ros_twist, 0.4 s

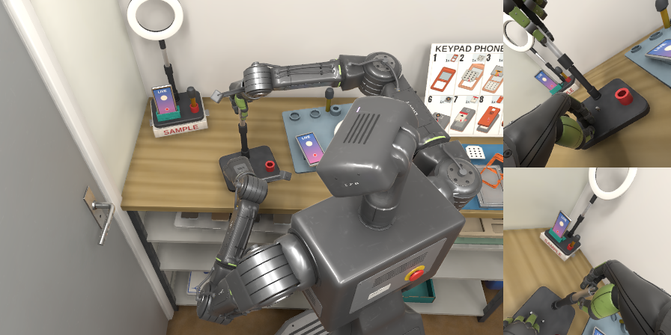R 563 31 215, 1 0 -100, 100 -8 1, 15, tips 16 32 124, 24 61 125, 6 64 126, -10 42 56, -22 42 51. L 482 79 31, 29 -4 -95, -95 13 -30, 2, tips 15 -40 123, 24 -56 125, 6 -56 125, -10 -40 66, -22 -39 60. Base. Camera -313 385 1148, 57 -24 -78, -45 -89 -5

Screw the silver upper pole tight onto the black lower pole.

right_twist: {linear: {x: -0.002, y: -0.005, z: -0.001}, angular: {x: -0.01, y: 0.00, z: 1.86}}
right_gripper: {position: 0.022}
right_thumb: {thumb_x: 0.000, thumb_y: -0.003, thumb_z: 0.000}
right_index: {index_x: 0.000, index_y: 0.003, index_z: 0.000}
right_middle: {middle_x: 0.000, middle_y: 0.000, middle_z: 0.000}
right_ring: {ring_x: 0.000, ring_y: -0.001, ring_z: 0.011}
right_little: {little_x: -0.002, little_y: -0.003, little_z: 0.014}
left_twist: {linear: {x: 0.000, y: -0.001, z: 0.000}, angular: {x: 0.00, y: 0.00, z: 0.00}}
left_gripper: {position: 0.021}
left_thumb: {thumb_x: 0.001, thumb_y: -0.003, thumb_z: 0.001}
left_index: {index_x: 0.000, index_y: 0.000, index_z: 0.000}
left_middle: {middle_x: 0.000, middle_y: 0.000, middle_z: 0.000}
left_ring: {ring_x: 0.000, ring_y: 0.000, ring_z: 0.000}
left_little: {little_x: 0.000, little_y: 0.000, little_z: 0.000}
cmd_vel: {linear: {x: 0.000, y: 0.000}, angular: {z: 0.000}}
